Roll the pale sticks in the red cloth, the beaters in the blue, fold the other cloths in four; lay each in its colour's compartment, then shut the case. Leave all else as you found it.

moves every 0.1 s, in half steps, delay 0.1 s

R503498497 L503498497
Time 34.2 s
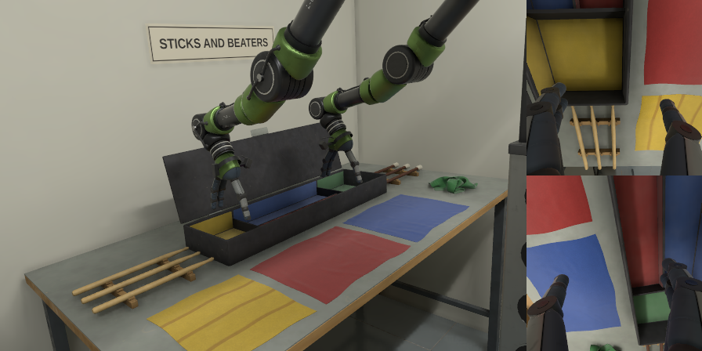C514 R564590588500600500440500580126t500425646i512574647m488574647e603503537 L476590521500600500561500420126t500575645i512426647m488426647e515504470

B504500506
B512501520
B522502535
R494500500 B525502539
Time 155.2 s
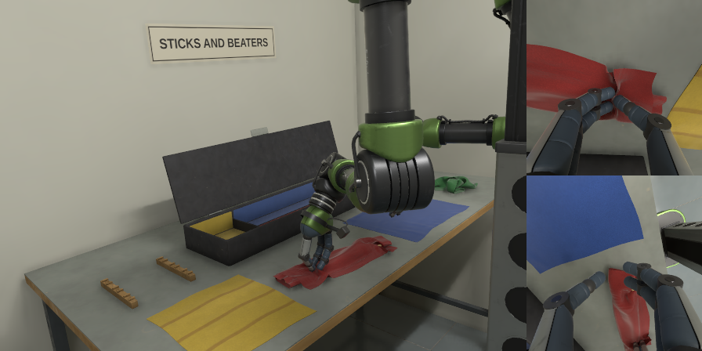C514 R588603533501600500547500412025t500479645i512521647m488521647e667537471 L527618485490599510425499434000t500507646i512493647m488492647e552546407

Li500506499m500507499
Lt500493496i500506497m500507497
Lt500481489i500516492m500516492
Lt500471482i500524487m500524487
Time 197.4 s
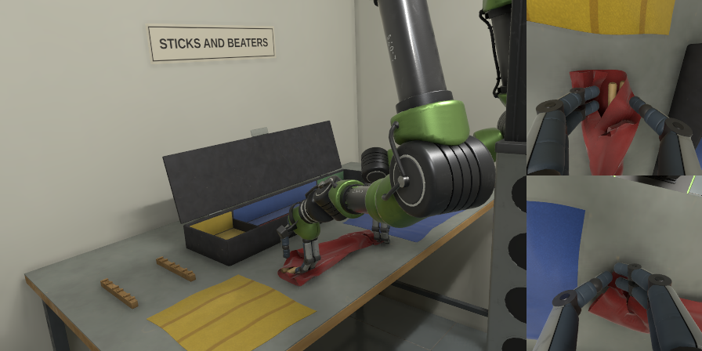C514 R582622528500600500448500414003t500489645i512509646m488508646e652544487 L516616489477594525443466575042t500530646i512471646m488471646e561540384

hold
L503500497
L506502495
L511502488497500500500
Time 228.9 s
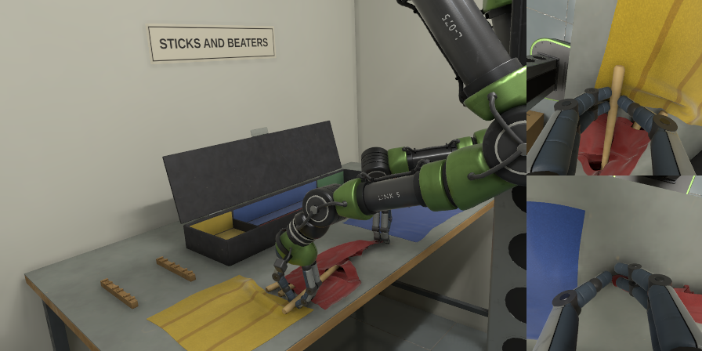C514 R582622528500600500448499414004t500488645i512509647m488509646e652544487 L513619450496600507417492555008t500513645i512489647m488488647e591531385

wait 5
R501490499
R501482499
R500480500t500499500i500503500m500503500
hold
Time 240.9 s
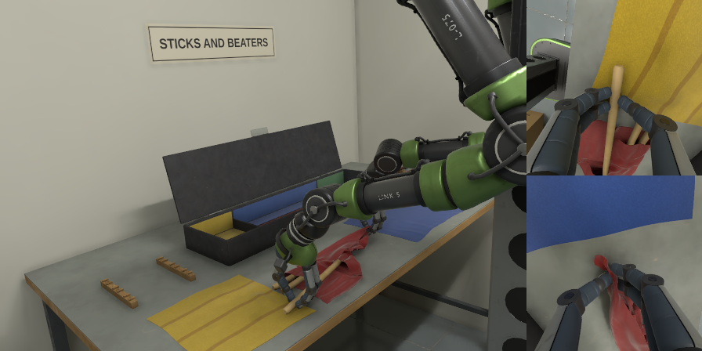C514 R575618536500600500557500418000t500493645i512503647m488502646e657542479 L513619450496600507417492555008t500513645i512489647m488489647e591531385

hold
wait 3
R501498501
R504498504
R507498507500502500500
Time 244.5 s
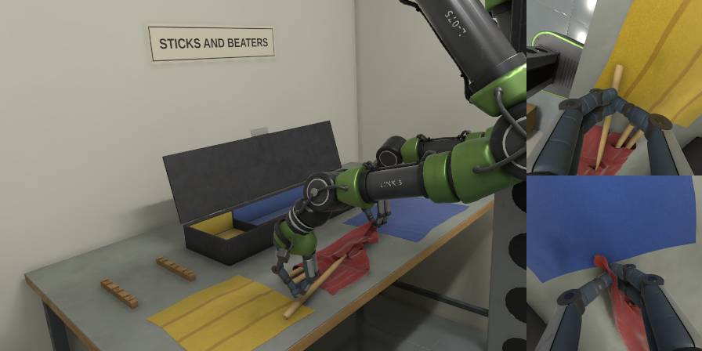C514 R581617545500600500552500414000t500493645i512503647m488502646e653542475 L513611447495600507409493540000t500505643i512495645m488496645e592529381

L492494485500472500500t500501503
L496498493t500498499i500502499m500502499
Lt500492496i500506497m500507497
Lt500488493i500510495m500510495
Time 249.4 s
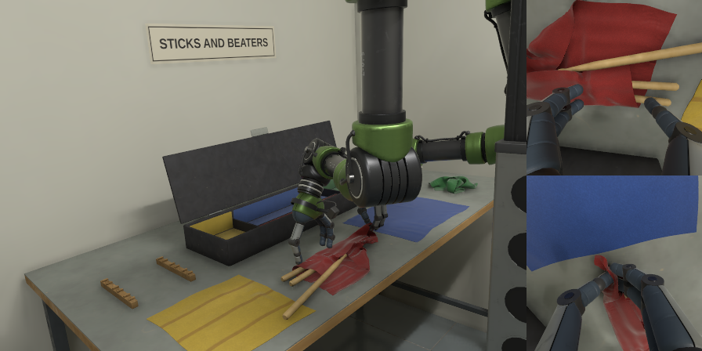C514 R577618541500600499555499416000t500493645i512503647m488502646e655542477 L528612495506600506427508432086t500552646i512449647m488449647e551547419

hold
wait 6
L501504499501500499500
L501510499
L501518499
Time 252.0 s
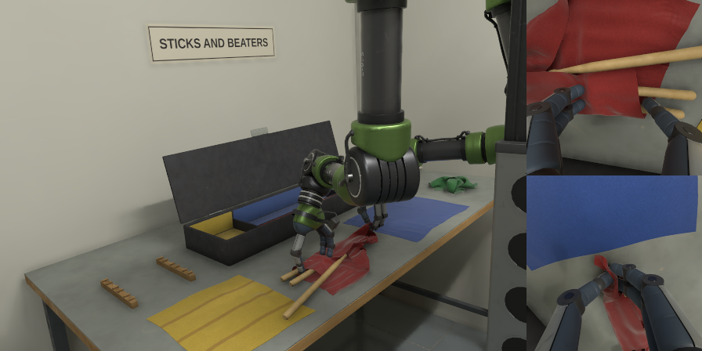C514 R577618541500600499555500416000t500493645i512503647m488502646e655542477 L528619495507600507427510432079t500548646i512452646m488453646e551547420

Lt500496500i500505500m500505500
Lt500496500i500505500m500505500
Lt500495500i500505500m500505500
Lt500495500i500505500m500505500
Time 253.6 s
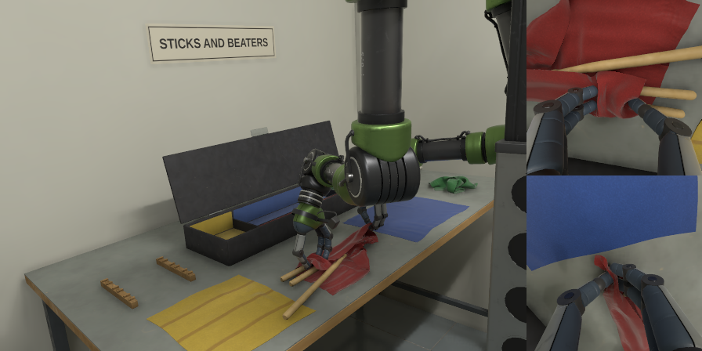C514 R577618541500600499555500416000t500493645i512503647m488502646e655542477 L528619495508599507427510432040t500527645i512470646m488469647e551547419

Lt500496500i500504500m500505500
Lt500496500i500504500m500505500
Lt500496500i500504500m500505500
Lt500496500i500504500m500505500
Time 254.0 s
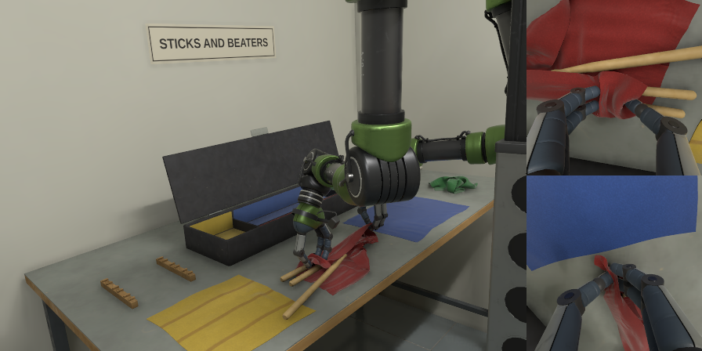C514 R577618541500600499555500416000t500493645i512503647m488502646e655542477 L528619495508599507427510432034t500523645i512472646m488472647e551547419

Lt500496500i500504500m500505500
Lt500496500i500504500m500505500
Lt500496500i500504500m500505500
Lt500496500i500504500m500505500
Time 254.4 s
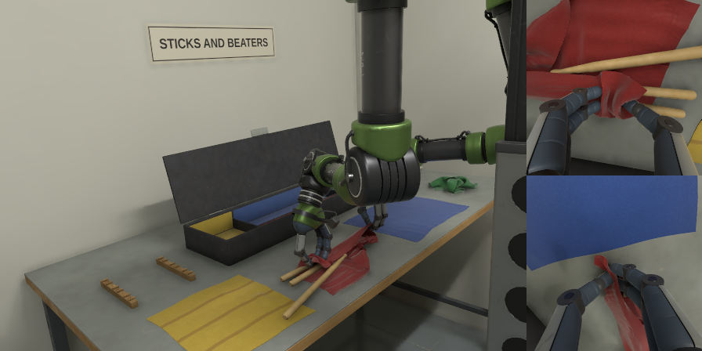C514 R577618541500600499555500416000t500493645i512503647m488502646e655542477 L528619495508599507427510432025t500518645i512475646m488476647e551547419

Lt500496500i500505500m500505500
Lt500496500m500505500
Lt500496500i500499500m500505500
Lt500496500i500499500m500505500
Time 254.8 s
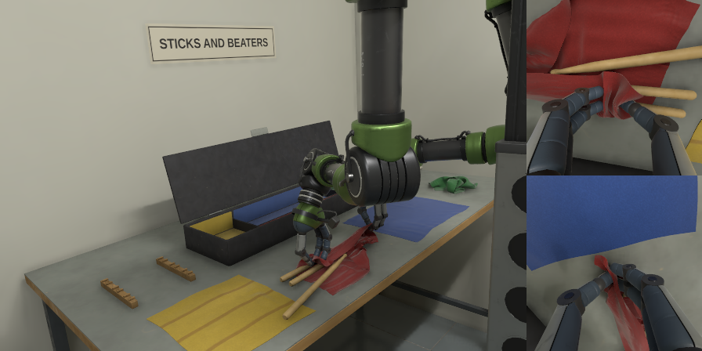C514 R577618541500600499555500416000t500493645i512503647m488502646e655542477 L528619495508599507427510432018t500513645i512477647m488479647e551547419

Lt500496500m500505500
Lt500496500m500501500
Lt500496500m500499500
Lt500496500
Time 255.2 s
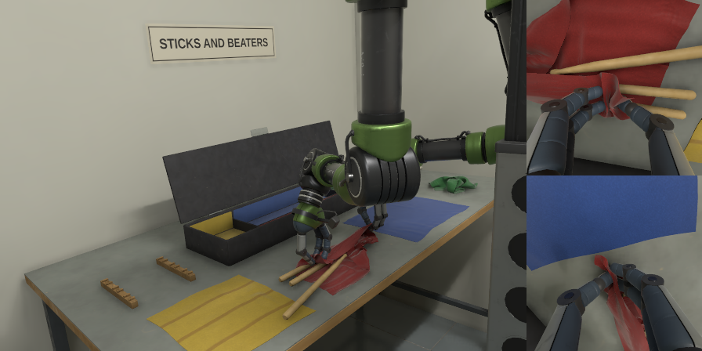C514 R577618541500600499555500416000t500493645i512503647m488502646e655542477 L528619495507599507427510432013t500509645i512476647m488481646e551547419

Lt500496500
Lt500495500
Lt500495500
Lt500496498i500504499m500504499
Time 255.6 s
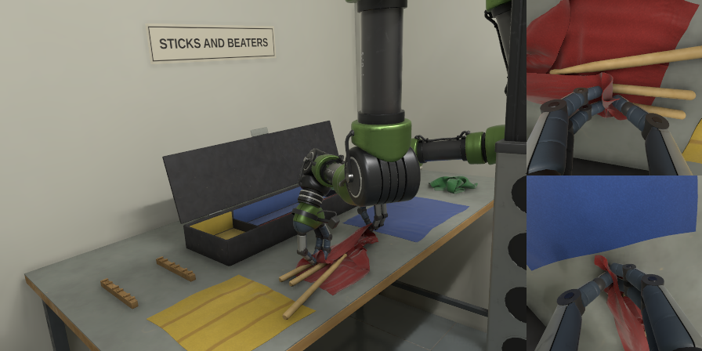C514 R577618541500600499555500416000t500493645i512503647m488502646e655542477 L528619495507599507427510432009t500503645i512475646m488480646e551547419

Lt500486492i500514496m500513496
Lt500478485i500522493m500521492
Lt500479484i500522492m500522491
Lt500484488m500520492
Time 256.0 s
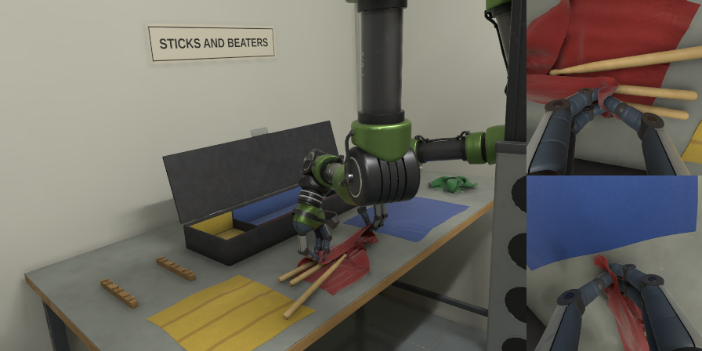C514 R577618541500600499555500416000t500493645i512503647m488502646e655542477 L528619495507599507427510432000t500494640i512483645m488484645e551547419

hold
Lt500486490
L499500499
hold
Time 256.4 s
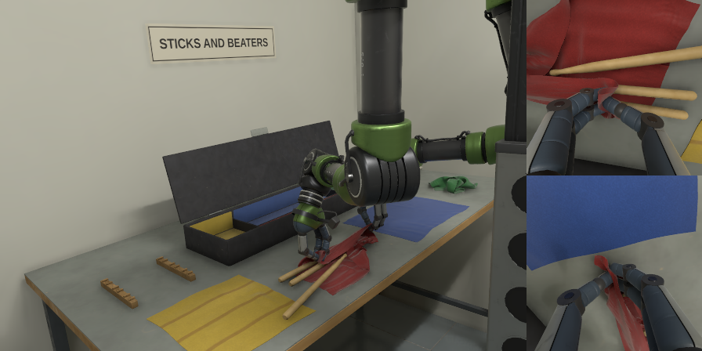C514 R577618541500600499555500416000t500493645i512503647m488502646e655542477 L528619495507599507427510432000t500493639i512484644m488484645e551547419

hold
hold
L500500497
hold
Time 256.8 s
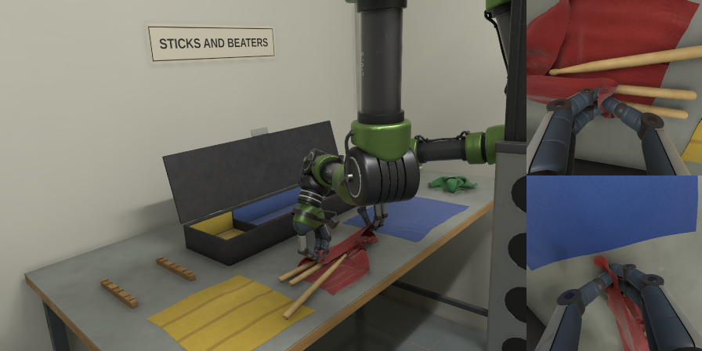C514 R577618541500600499555500416000t500493645i512503647m488502646e655542477 L528619495507599507427510432000t500493639i512484644m488485645e551547420

hold
hold
L500498497
hold
hold
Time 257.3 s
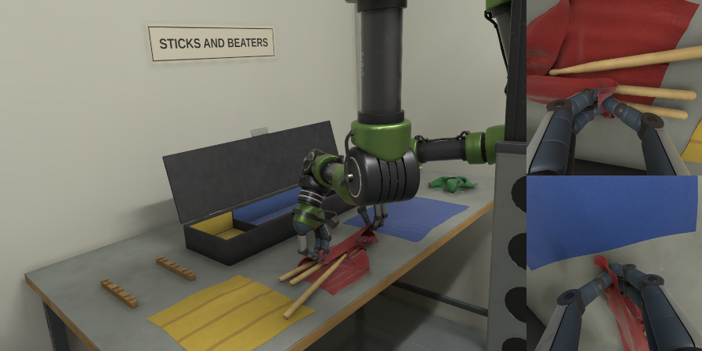C514 R577618541500600499555500416000t500493645i512503647m488502646e655542477 L528619495507600507427510432000t500493639i512484644m488485645e551547419

hold
hold
hold
R501500499 L499498499
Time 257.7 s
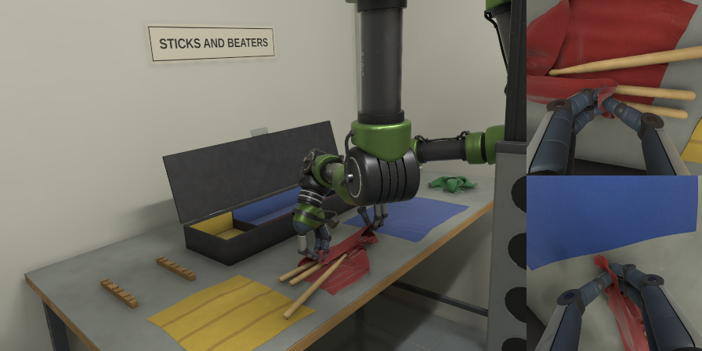C514 R577618541500600499555500416000t500493645i512503647m488502646e655542477 L528619495507600507427510432000t500493639i512484644m488485645e551547419

hold
hold
hold
hold
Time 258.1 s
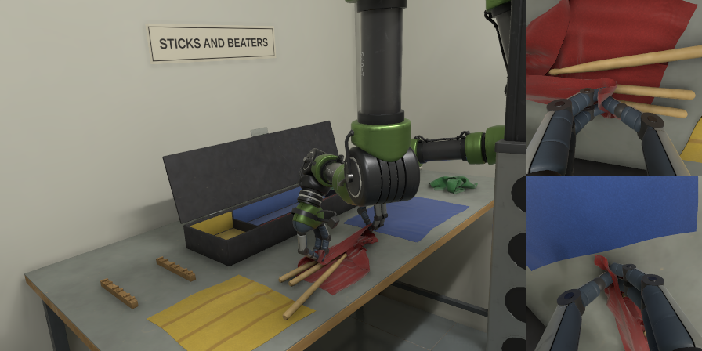C514 R577618541500600499555500416000t500493645i512503647m488502646e655542477 L528618495507600507427510432000t500493639i512485644m488485645e551547419

L501498499
hold
hold
R500496500 L500496497
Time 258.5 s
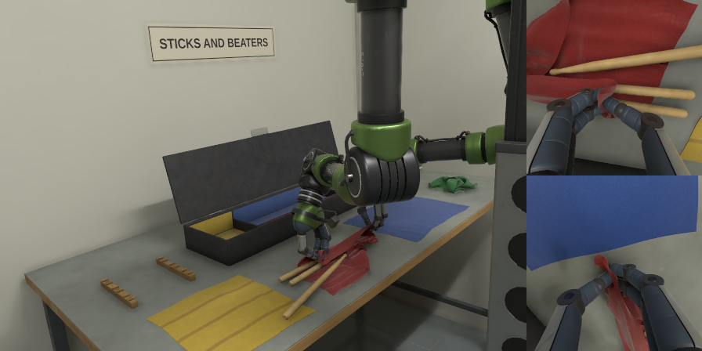C514 R577618541500600499555499416000t500493645i512503647m488502646e655542477 L528618495507600507427510432000t500493639i512485644m488485645e551547420

R500494500 L497492497499502501500
R499490501500498500500 L496486496
R496488501 L495482497498504504500
R496486501 L495480497498506504500
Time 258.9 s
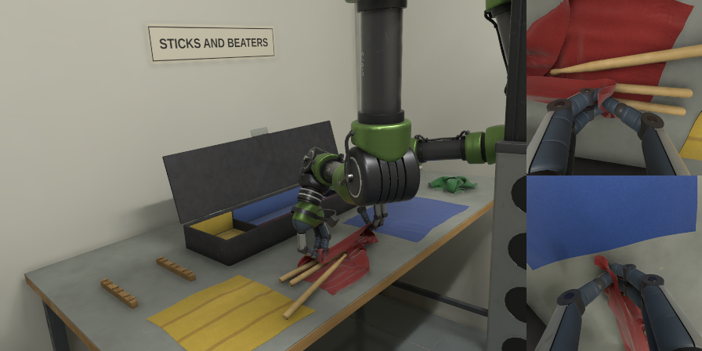C514 R577617541500600499555499416000t500493645i512503647m488502646e655542477 L528617495507600506427509432000t500493639i512485644m488485645e551547419

R497486503500498500500 L495480497498508504500
R497486503 L493478498496514504500
R497486503501496501500 L490478498495522507500
R497486503 L489476499494526508500i500515494
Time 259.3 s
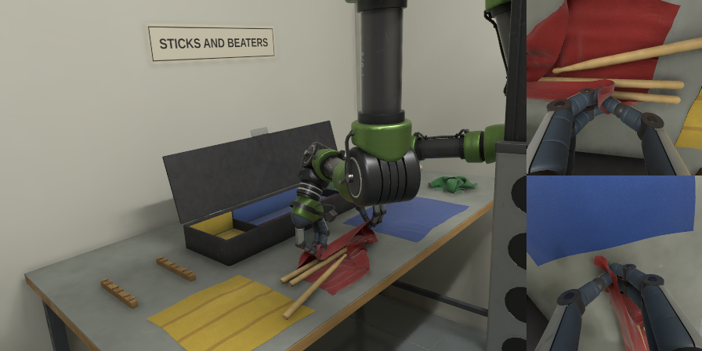C514 R576615542500600499556499417000t500493645i512503647m488502646e654543477 L527613495505600504423506437000t500493639i512485644m488485645e551547419

R497488503 L489476499494528508500
R497488503 L492480499495524507500
R499490501500498500500 L494484500497520505500
L496490498
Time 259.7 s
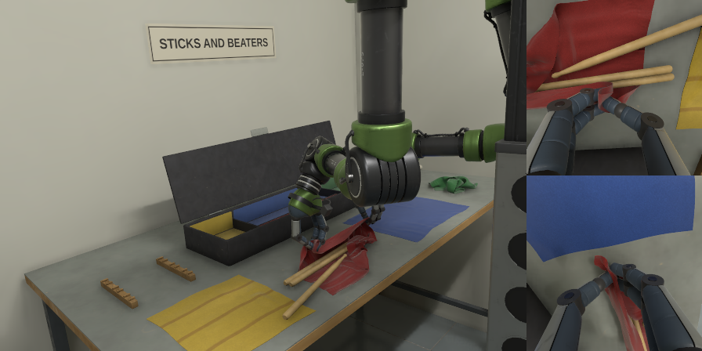C514 R575613542499600500557500418000t500493645i512503647m488502646e654543477 L525610495501600501414501450000t500493639i512485644m488484645e551547418

hold
hold
hold
Lt500486490
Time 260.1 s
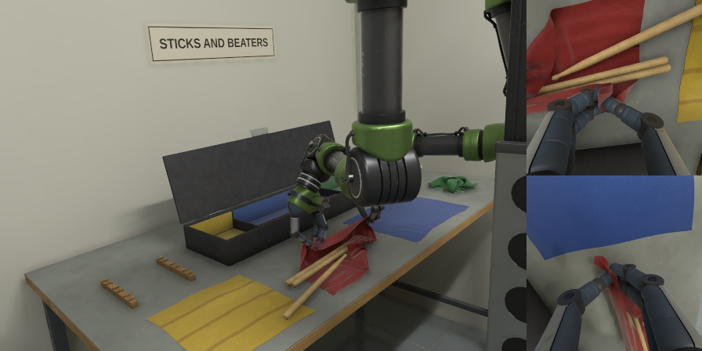C514 R575612542499600500558500418000t500493645i512503647m488502646e654543477 L525609495500600500412500453000t500493639i512485644m488484645e551547418

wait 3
R503494500 L500498497
R501490499501502499500 L501496499500502500500
R501482499 L503494500
R503478497500504500500 L504492502500504500500
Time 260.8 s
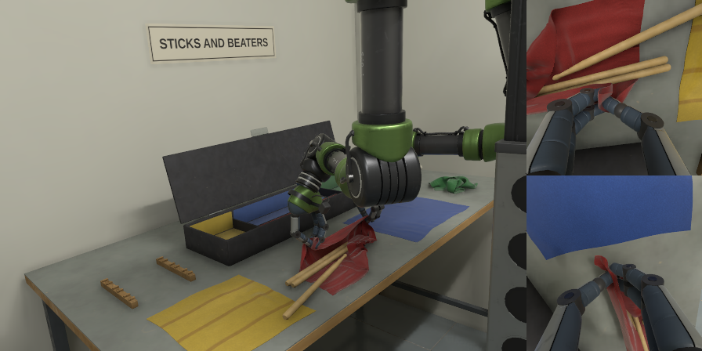C514 R575611542500600500557500418000t500493645i512503647m488502646e654543477 L525608495500600500412500453000t500493639i512485644m488484645e551547418

R503474497500504500500 L505490503500504500500
R503472497500506500500 L505488503500504500500
R502470496 L505488503500504500500
R502470496500504500500 L505488503500504500500
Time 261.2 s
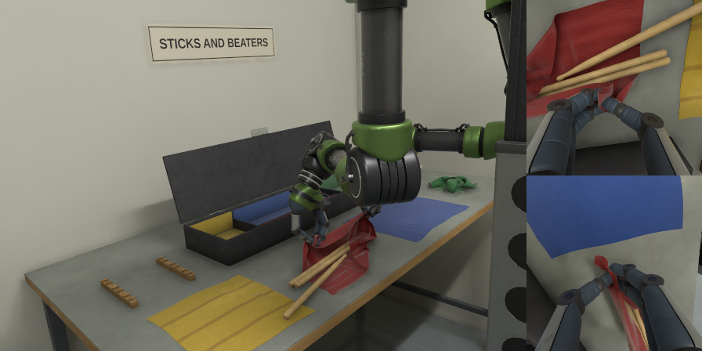C514 R575607542500600500555500417000t500493645i512503647m488502646e655542477 L526607496500600500410500455000t500493639i512485644m488485645e551547418

R502472496500504500500 L505488503500504500500
R502472496500504500500 L508488503500504500500
R502472496500504500500 L508488503500504500500
R500472497500504500500 L508488503500504500500
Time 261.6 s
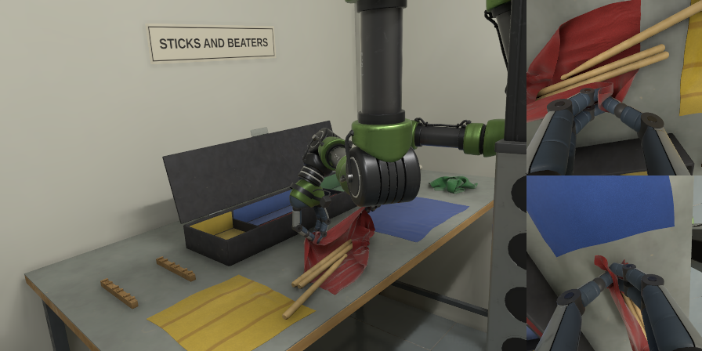C514 R575602542500600500553500415000t500493645i512503647m488502646e655542477 L527605497500600500410500457000t500493639i512485644m488485645e551547418

R500472497500504500500 L505488503500504500500
R500472497500504500500 L505488503500504500500
R502472496500504500500 L505488503500504500500
R502472496500504500500 L508488503500504500500
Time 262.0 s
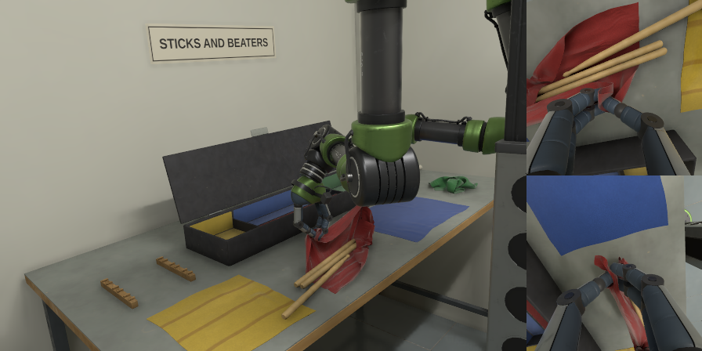C514 R575598542500600500551500414000t500493645i512503647m488502646e656542477 L527603498500600500409500460000t500493639i512485644m488485645e551547419

R500472494500504500500 L508490503500504500500
R500472494500504500500 L508490503500504500500
R502472496500504500500 L505490503500504500500
R500472497500504500500 L505488503500504500500
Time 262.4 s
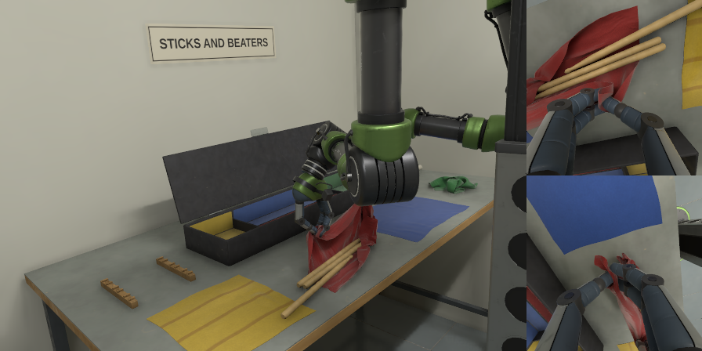C514 R575593541500600500549500413000t500493645i512503647m488502646e656542478 L529602499500600500408500462000t500493639i512485644m488485645e551547419

R500476497499504499500 L504490502500504500500
R500480497 L504492502
R502488496500502500500
hold
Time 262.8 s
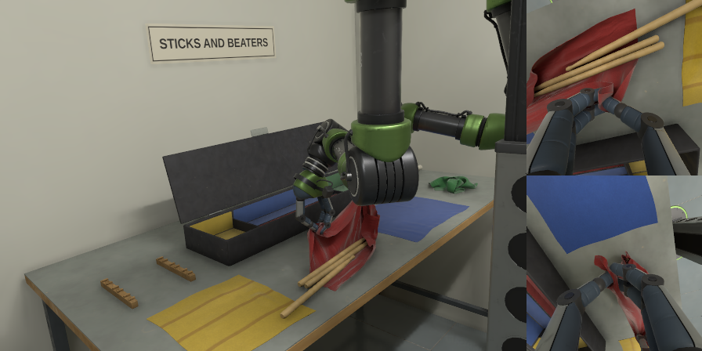C514 R575589541500600500548500412000t500493645i512503647m488502646e656542478 L529600499500600500407500464000t500493639i512485644m488485645e551547420

R501498499 L501498499
hold
hold
hold
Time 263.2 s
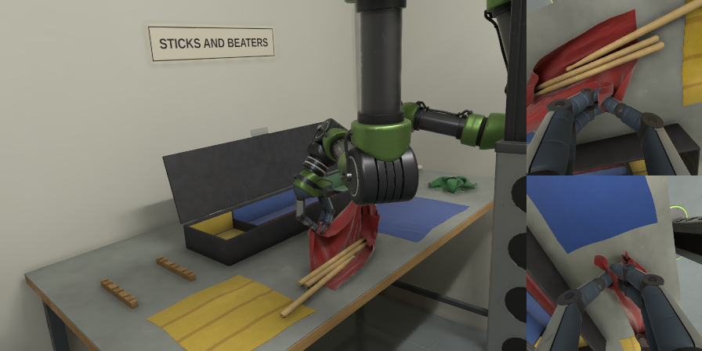C514 R576589541500600500547500412000t500493645i512503647m488502646e656542478 L529600499500600500407500464000t500493639i512485644m488485645e551547420

hold
hold
hold
hold
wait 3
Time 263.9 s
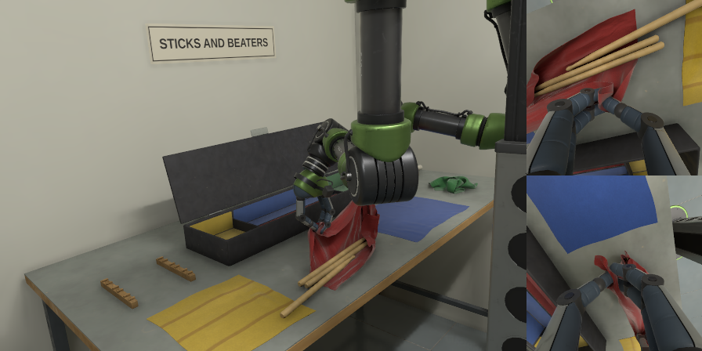C514 R575589541500600500547500412000t500493645i512503647m488502646e656542478 L529600499500600500407500464000t500493639i512485644m488485645e551547420

hold
hold
hold
hold
R501494499 L501498499500504500500
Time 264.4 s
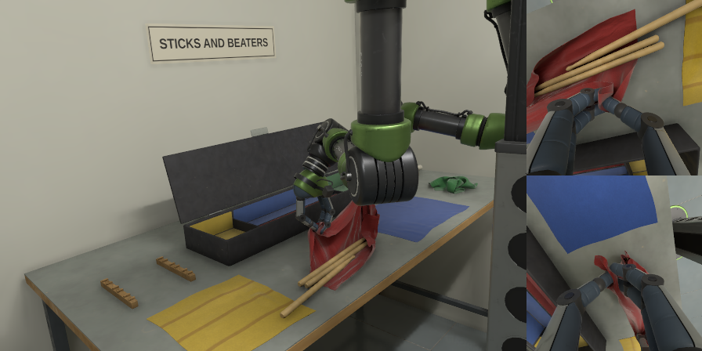C514 R575589541500600500547500412000t500493645i512503647m488502646e656542478 L529600499500600500407500464000t500493639i512485644m488485645e551547420

R500488500500502500500 L503498500500510500500
R500480500500504500500 L505498503501516501500
R500476503 L505498503501518501500
R500472503500504500500 L505498506500520500500
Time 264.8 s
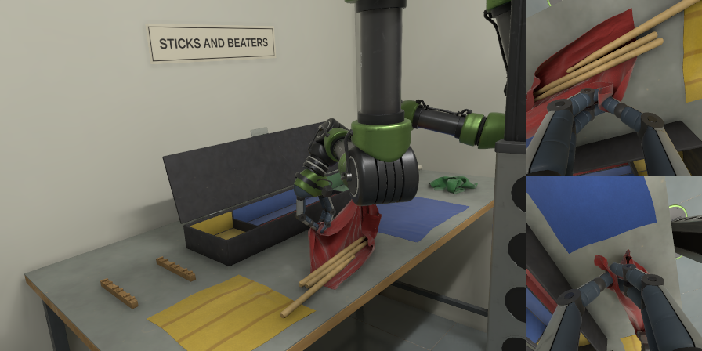C514 R575587541500600500546500411000t500493645i512503647m488502646e655543478 L530600500500600500405500469000t500493639i512485644m488485645e551547419

R500470503500504500500 L505496506500522500500
R498468504500506500500 L505496506500522500500
R498470504500506500500 L507496505500522500500i500515494
R498470504500506500500 L507498505500522500500
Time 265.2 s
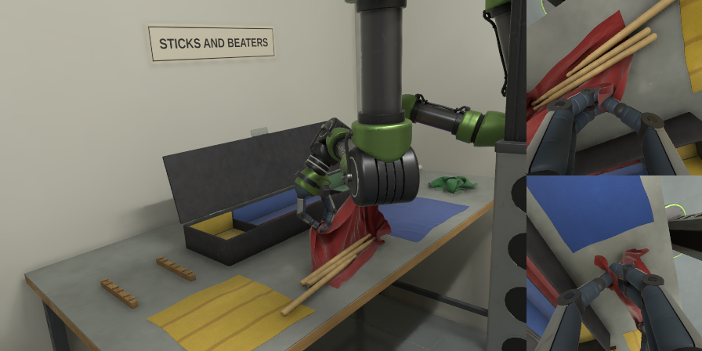C514 R575582542500600500543500410000t500493645i512503647m488502646e653543480 L531599501500600500401500483000t500493639i512485644m488485645e551547418

R500470503m500478487 L505496506500524500500
R500470503500504500500 L505496506503524500500
R500470503500504500500 L505496506503522500500
R500474503500504500500 L505498503500518500500
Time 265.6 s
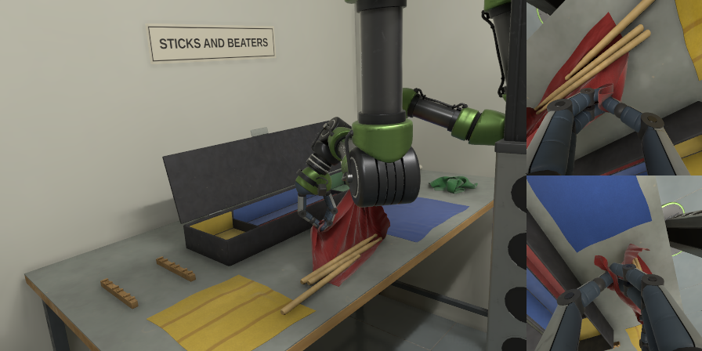C514 R575577543500600500541500409000t500493645i512503647m488502646e651544481 L532599502500600500400500497000t500493639i512485644m488485645e551547417

R500480503500504500500 L504500502500514500500
R501488501 L503500500
hold
hold
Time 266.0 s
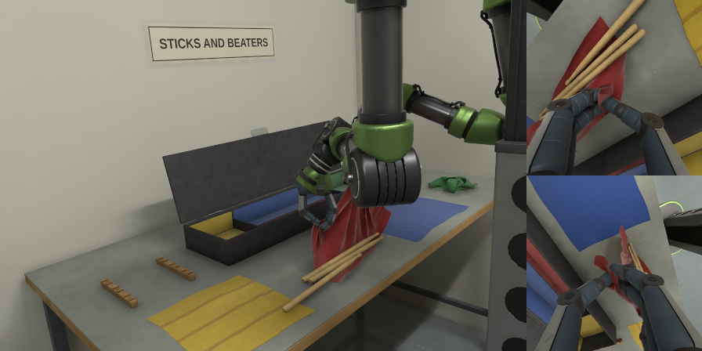C514 R575574543500600500539500408000t500493645i512503647m488502646e650544481 L532599503500600500400500503000t500493639i512485644m488485645e551547416

hold
hold
hold
hold
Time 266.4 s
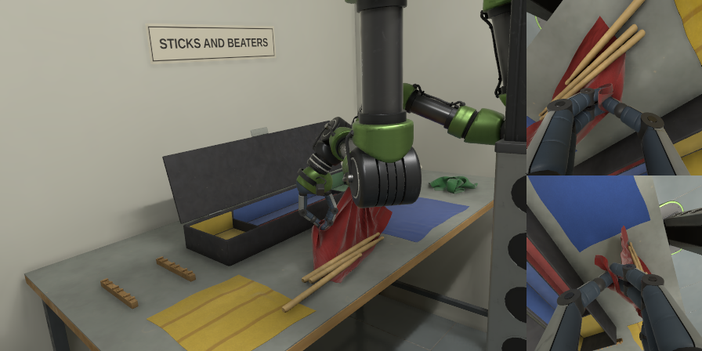C514 R575574543500600500539500408000t500493645i512503647m488502646e650544481 L532599503500600500400500503000t500493639i512485644m488485645e551547416

hold
hold
hold
hold
hold
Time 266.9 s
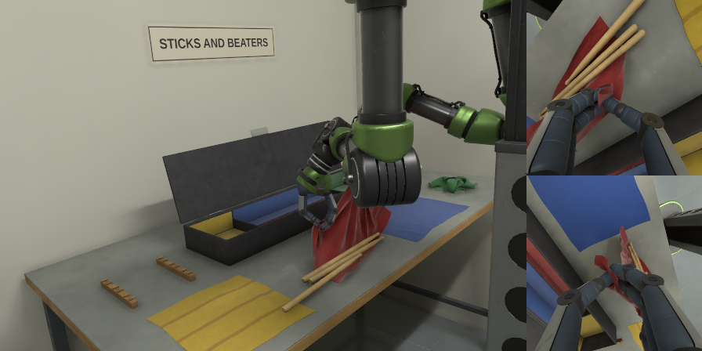C514 R575574543500600500539500408000t500493645i512503647m488502646e650544481 L532599503500600500400500503000t500493639i512485644m488485645e551547416

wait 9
R502498493 L500498497500502500500
R504498489 L498500494
R505498482 L495500491
R507500475500498500500 L494500490500502500500
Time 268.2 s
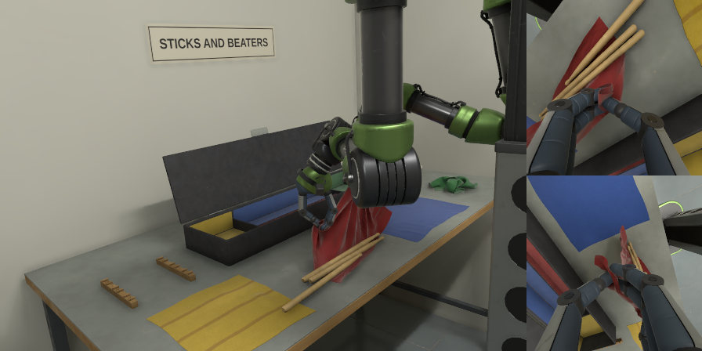C514 R575574542500600500539500408000t500493645i512503647m488502646e651544481 L532599503500600500400500504000t500493639i512485644m488485645e551547416

R507500472 L492500488
R509500471500498500500 L492500488500504500500
R509498471500498500500 L491500490
R509498471 L491500490500504500500
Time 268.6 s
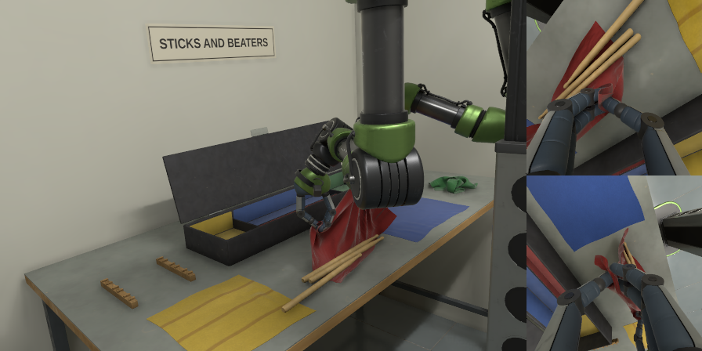C514 R576574537500600500541500409000t500493645i512503647m488502646e655543480 L530599501500600500400500505000t500493639i512485644m488485645e551547414

R507498472500498500500 L492500488
R507500472500496500500 L491500487500504500500
R507500472 L491500487
R507500472 L491500490501504501500
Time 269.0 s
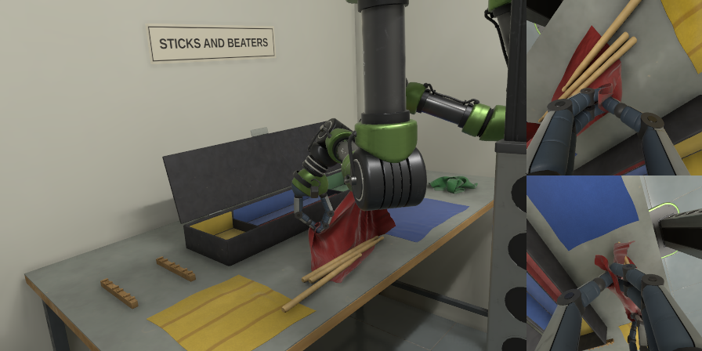C514 R577574533500600500542500409000t500493645i512503647m488502646e659542480 L529599499501600500400501507000t500493639i512485644m488485645e551547412

R509500471500498500500 L492500488
R509500471 L492502488
R507500472 L491502487500502500500
R507502472500498500500 L491502490
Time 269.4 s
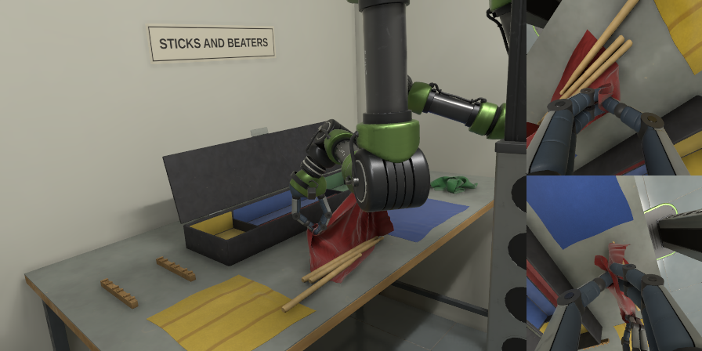C514 R579575529500600500543500410000t500493645i512503647m488502646e663541481 L527599498500600501400500508000t500493639i512485644m488485645e551547410

R505504472500496500500 L491500490500504500500
R502504472 L491500490
R500506473500496500500 L491500487
R500508473 L491500487499502501500
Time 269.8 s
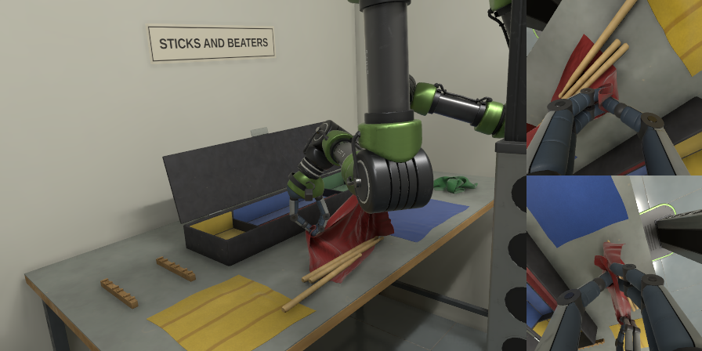C514 R579575524500600500545500410000t500493645i512503647m488502646e667539482 L526600496500600501400500510000t500493639i512485644m488485645e552546408

R500510473499496499500 L492502488
R497510473 L491502490500502500500
R497508479499496501500 L492502491500502500500
R498506483 L493500493
